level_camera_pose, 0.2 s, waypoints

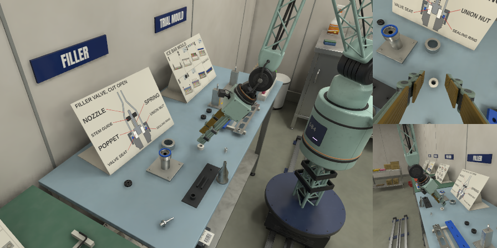R 103 669 877, -53 84 10, 18 0 98, 55. Base. Camera 751, 2 58 82, 100 -4 0
R526667469447584510518500598055 B500500500

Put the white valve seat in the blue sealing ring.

R525670469447584510518500598056
